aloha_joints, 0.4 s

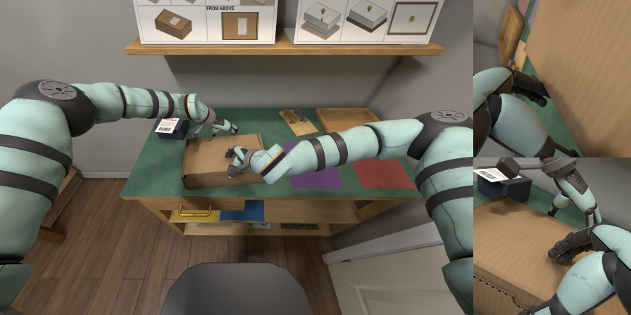R joints 89 47 -89 123 47 -68 139, 455 23 111, 1 47 -88, 99 10 7, 67, tips 13 0 105, 18 78 105, 3 81 105. L joints 103 37 -113 67 -36 28 94, 636 50 75, 32 2 -95, -7 100 0, 73, tips 13 4 104, 18 -82 106, 3 -82 105. Torso joints 220. Base. Head 0 43. Camera 156 -1 537, 62 0 -79, 0 -100 0
[1.789, 0.649, -1.979, 1.175, -0.628, 0.489, 1.646, 0.91, 0.013, 0.004, 0.104, 0.018, -0.082, 0.106, 0.003, -0.082, 0.105, 1.547, 0.823, -1.556, 2.154, 0.818, -1.180, 2.433, 0.83, 0.013, 0.000, 0.105, 0.018, 0.078, 0.105, 0.003, 0.081, 0.105, 0.220, 0.000, 0.000, 0.000, -0.002, 0.751]

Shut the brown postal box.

[1.789, 0.648, -1.979, 1.175, -0.630, 0.489, 1.644, 0.91, 0.013, 0.004, 0.104, 0.019, -0.082, 0.106, 0.003, -0.082, 0.105, 1.578, 0.820, -1.584, 2.127, 0.874, -1.127, 2.413, 0.82, 0.012, 0.000, 0.105, 0.018, 0.078, 0.105, 0.003, 0.080, 0.105, 0.220, 0.000, 0.000, 0.000, -0.003, 0.751]
